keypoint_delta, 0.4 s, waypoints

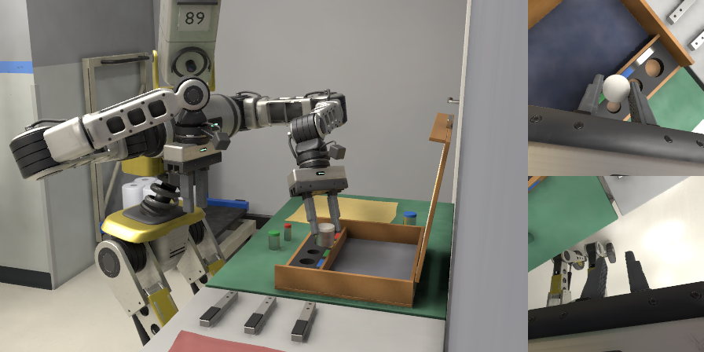R -132 333 1092, 0 100 0, -56 0 -83, 27. L 121 400 1141, 15 87 -47, -96 0 -30, 35. Base. Camera 485, 0 25 97, 100 0 0

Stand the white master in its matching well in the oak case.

R500500500 L456517436498498501481498488
